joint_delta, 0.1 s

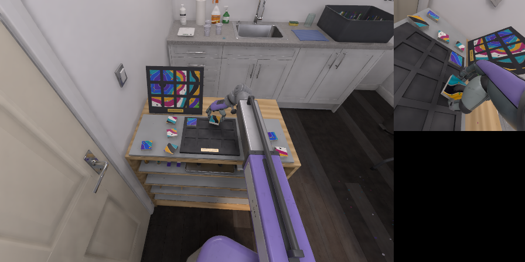R joints -25 90 241 36 -79 -77, 678 415 68, 1 1 -100, -13 99 1, 50, tips 15 14 122, 24 79 123, 7 79 123, -8 28 65, -17 31 56. Torso joints 625. Base. Camera 26 207 751, 58 29 -76, 45 -90 0

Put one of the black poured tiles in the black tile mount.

R544499522507404379485t501515498i499493499m500492498r500500499l500500500 B500500500
